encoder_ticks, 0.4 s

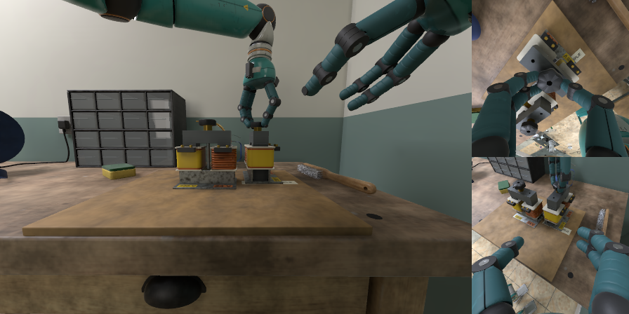R joints 74 33 -12 136 60 -98 116, 448 -6 182, 48 67 -56, 81 -58 0, 85, tips 0 -51 145, 12 50 147, -12 51 147. L joints 131 51 -90 67 -68 96 -72, 593 145 159, -1 1 -100, -44 -90 -1, 29, tips 0 24 144, 12 -24 146, -12 -20 146. Torso joints 407. Base. Camera 184 36 117, 92 38 -12, 38 -92 0
2890,2423,1915,3596,2731,931,3362,85,0,-51,145,12,50,147,-12,51,147,3540,2630,1024,2815,1277,3136,1224,29,0,24,144,12,-24,146,-12,-20,146,407,0,0,2048

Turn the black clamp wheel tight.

2888,2424,1916,3594,2732,933,3360,85,0,-52,145,12,51,147,-12,51,146,3543,2626,1018,2806,1281,3132,1104,12,0,-7,129,12,5,135,-12,1,137,407,0,0,2048
